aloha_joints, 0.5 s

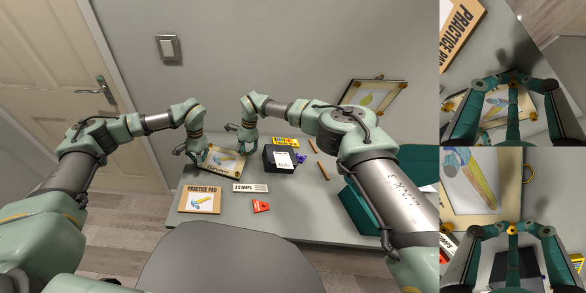R joints 96 2 -110 55 -102 93 -116, 607 -14 39, -1 -1 -100, 75 -66 0, 14, tips 0 -16 146, 12 8 146, -12 8 146. L joints 82 36 -83 98 -134 114 107, 515 179 40, 0 0 -100, 11 99 0, 14, tips 0 16 146, 13 -6 146, -15 -7 147. Torso joints 257. Base. Camera 110 16 518, 73 13 -67, 17 -98 0
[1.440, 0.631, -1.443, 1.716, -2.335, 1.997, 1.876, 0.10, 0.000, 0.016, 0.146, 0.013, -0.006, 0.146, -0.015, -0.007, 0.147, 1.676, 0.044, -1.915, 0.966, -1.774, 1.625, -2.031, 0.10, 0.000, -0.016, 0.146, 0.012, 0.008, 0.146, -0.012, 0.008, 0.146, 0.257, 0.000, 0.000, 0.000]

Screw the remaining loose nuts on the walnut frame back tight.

[1.577, 0.632, -1.647, 1.717, -2.149, 1.808, 0.669, 0.00, 0.000, 0.008, 0.142, 0.004, -0.003, 0.141, -0.002, -0.002, 0.141, 1.653, 0.052, -1.855, 0.969, -1.846, 1.666, -0.727, 0.00, 0.000, -0.008, 0.143, 0.003, 0.002, 0.141, -0.003, 0.000, 0.140, 0.257, 0.000, 0.000, 0.000]
